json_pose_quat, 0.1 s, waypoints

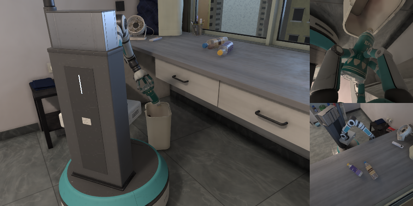R 548 25 493, -7 -55 -83, 11 -83 55, 58, tips 0 -33 146, 23 -9 145, 16 23 147, -29 40 146, -51 -17 146. Camera -900 -656 1111, 83 37 -41, 39 -92 -3
{"arm": {"position": [0.548, 0.025, 0.493], "rotation": [0.288, 0.955, 0.041, -0.050], "gripper": 0.058, "thumb": [0.000, -0.033, 0.146], "index": [0.023, -0.009, 0.145], "middle": [0.016, 0.023, 0.147], "ring": [-0.029, 0.040, 0.146], "little": [-0.051, -0.017, 0.146]}}

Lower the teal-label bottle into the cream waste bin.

{"arm": {"position": [0.549, 0.020, 0.486], "rotation": [0.290, 0.955, 0.042, -0.053], "gripper": 0.044, "thumb": [0.000, -0.025, 0.143], "index": [0.022, -0.009, 0.145], "middle": [0.006, 0.012, 0.141], "ring": [-0.028, 0.026, 0.144], "little": [-0.039, -0.006, 0.144]}}
